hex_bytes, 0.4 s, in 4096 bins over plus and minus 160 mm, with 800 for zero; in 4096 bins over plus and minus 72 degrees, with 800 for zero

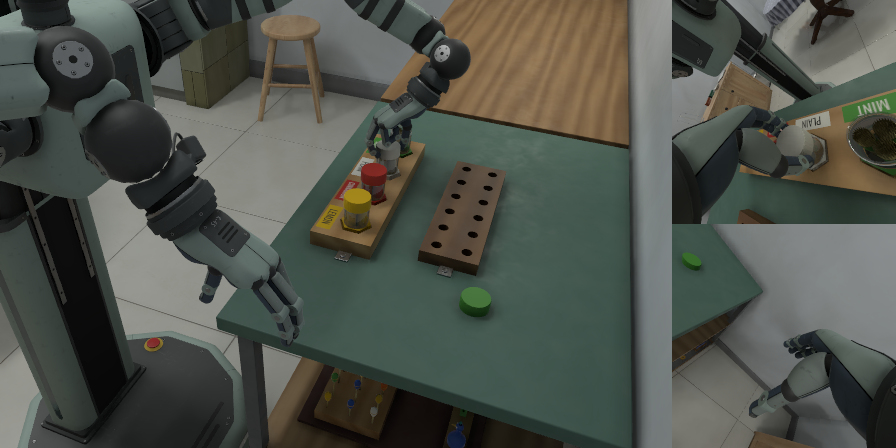R -75 436 424, 0 100 0, 93 0 -36, 81, tips 13 -10 103, 18 89 104, 3 90 105, -11 90 102. L 116 583 997, 0 100 0, 97 0 26, 42, tips 21 -10 104, 19 -67 105, 4 -63 105, -8 -36 47. Base. Camera 667, 2 61 79, 100 -3 0

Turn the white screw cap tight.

80D8007FD80080080000080080080080080080080080080080080080080480A7667F680078656E7E38618017FC79A8017FA78180580080E820800800800
